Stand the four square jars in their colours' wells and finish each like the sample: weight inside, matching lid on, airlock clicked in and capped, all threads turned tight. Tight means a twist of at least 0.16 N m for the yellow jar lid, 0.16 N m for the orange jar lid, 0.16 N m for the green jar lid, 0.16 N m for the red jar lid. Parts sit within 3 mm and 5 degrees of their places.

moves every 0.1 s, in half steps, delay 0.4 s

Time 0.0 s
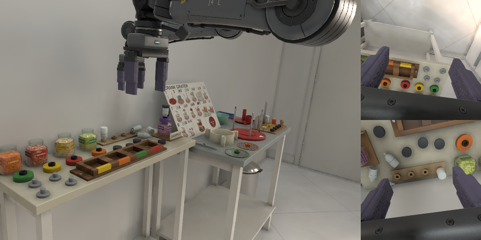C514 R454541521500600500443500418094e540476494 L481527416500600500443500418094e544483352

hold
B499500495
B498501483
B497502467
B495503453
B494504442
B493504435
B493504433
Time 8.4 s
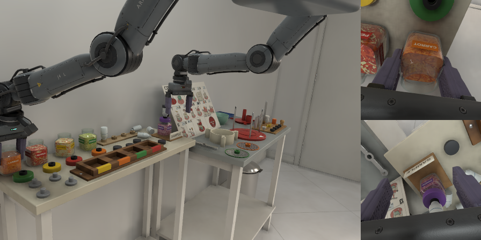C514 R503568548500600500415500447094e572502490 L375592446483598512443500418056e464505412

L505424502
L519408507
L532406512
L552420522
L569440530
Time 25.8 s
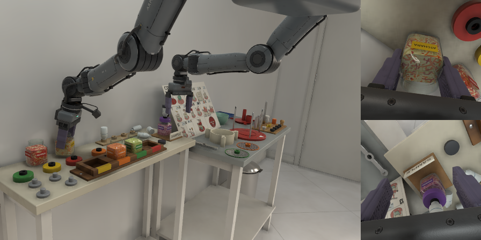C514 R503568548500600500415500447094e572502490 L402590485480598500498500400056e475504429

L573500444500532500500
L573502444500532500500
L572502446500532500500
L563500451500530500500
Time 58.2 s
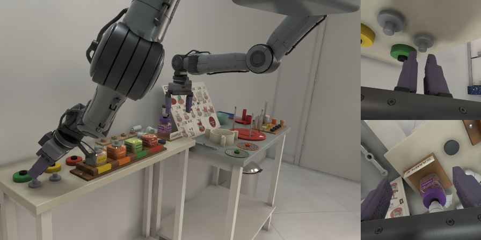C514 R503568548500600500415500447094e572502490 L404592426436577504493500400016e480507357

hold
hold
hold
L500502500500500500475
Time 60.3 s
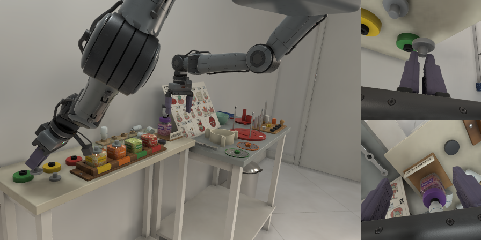C514 R502568548500600500415500447094e572502490 L403583428438578510484499401011e478503352

L569490581501532497500e485506520
L570498580502530499500
L570502580502530499500
L570504580502532499500
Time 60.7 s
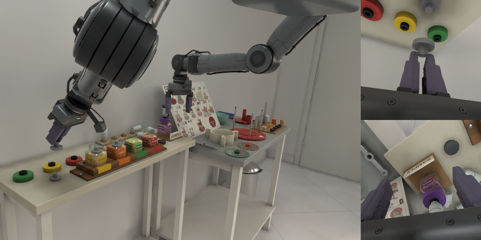C514 R503568548500600500415500447094e572502490 L414570441445580523461499408011e478501348

L570504580502532499500
L569502578503532501500
L570502580504530503500
L569502581504530503500e493514545
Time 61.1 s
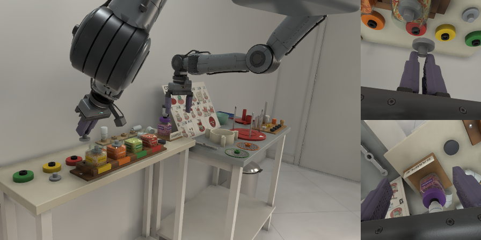C514 R502568548500600500415500447094e572502490 L430569459452581535440500420011e475503354

L567502577505530502500
L560500567505528502500
L551504553504522503500
L536510539504514503500
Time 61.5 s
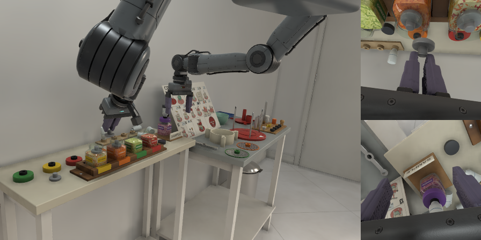C514 R503568548500600500415500447094e572502490 L445570476462580547423500436012e474507363

L519512522
L508506507500502500500
hold
hold
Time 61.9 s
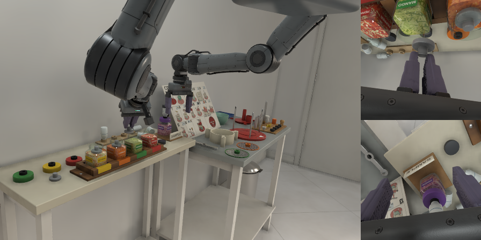C514 R503568548500600500415500447094e572502490 L459570492470577556412500453012e474510372

hold
hold
L500508500
L501518502
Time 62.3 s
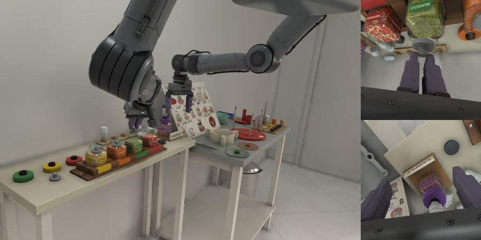C514 R503568548500600500415500447094e572502490 L461572495472577558410500456012e475511374

L501522502
L500522500
L500520500
L500516500
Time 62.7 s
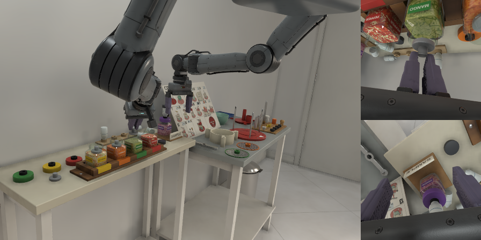C514 R502568548500600500415500447094e572502490 L461573495472577558410500456012e475511374

L502510499
hold
hold
hold
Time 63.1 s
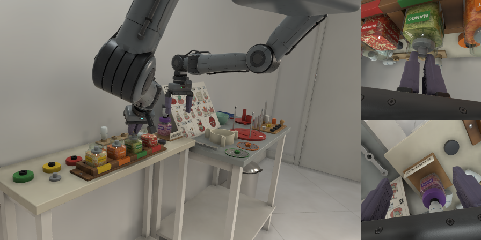C514 R503568548500600500415500447094e572502490 L461578495472577558410500456012e476511376

L500500500500500500510
L500500500500500500504
hold
hold
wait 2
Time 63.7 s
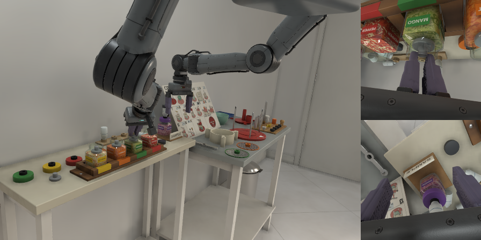C514 R503568548500600500415500447094e572502490 L461579495472577558410500456011e476512376

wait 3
L498484501
L496470495500498500500
L476476467497488499500
L453490436496476497500
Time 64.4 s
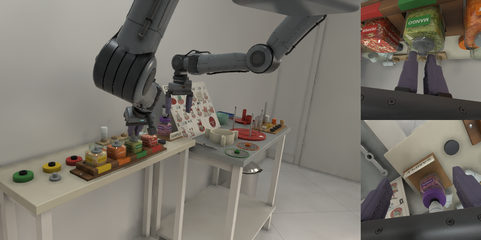C514 R503568548500600500415500447094e572502490 L461578495472577558410500456015e476512376

L440496418496470497500e491482447
L435498413496468497500e491480447
L433498414496466497500e499480450
L436500415497466499500e503480454
